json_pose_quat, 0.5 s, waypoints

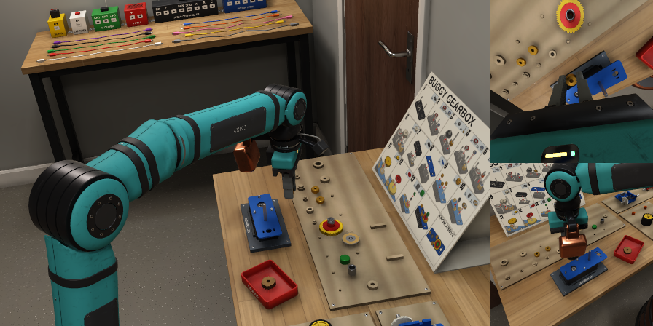R 697 -177 98, 0 0 -100, -99 -11 0, 20. Camera -427 -597 928, 77 36 -53, 37 -93 -10
{"arm": {"position": [0.697, -0.177, 0.098], "rotation": [0.000, 0.747, -0.665, 0.003], "gripper": 0.020}}

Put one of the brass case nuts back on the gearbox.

{"arm": {"position": [0.673, -0.136, 0.086], "rotation": [0.000, 0.961, -0.277, -0.001], "gripper": 0.000}}
